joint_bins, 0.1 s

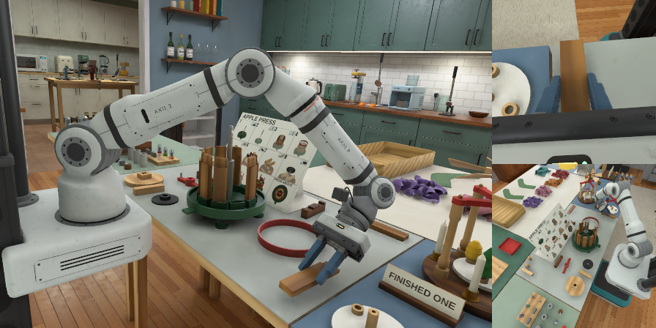R joints 44 57 78 -30 87 149, 352 -438 47, -77 4 -64, 1 100 5, 35. Torso joints 409. Base. Camera -151 -797 428, 63 73 -26, 77 -63 7

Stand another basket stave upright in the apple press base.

120 123 134 131 128 108 57 128 128 128 128
